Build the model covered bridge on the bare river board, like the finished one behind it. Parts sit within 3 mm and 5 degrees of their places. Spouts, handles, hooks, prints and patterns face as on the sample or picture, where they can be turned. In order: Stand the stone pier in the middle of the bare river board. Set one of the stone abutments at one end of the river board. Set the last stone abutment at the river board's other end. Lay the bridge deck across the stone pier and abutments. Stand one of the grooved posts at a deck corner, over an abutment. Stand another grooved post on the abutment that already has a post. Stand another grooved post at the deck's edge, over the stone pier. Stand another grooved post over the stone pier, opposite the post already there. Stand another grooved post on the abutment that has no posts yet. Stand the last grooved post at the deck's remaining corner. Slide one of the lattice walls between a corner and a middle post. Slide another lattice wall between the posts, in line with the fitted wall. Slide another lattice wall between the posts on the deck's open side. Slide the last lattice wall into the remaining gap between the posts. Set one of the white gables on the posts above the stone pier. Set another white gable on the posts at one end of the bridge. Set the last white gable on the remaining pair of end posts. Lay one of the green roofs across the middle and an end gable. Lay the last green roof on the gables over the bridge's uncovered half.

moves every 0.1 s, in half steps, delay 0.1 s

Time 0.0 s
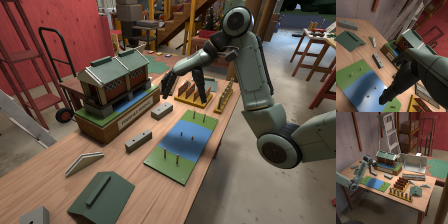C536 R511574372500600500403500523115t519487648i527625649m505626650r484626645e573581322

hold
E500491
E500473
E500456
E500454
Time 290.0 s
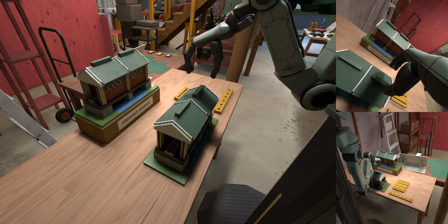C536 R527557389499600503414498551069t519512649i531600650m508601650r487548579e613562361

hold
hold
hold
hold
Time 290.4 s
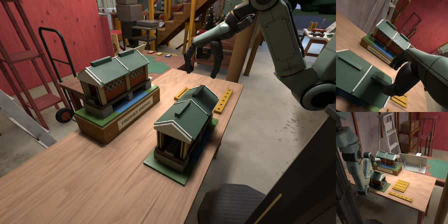C536 R527557389499600503414498551069t519512649i531600650m508601650r487548579e613562361

done
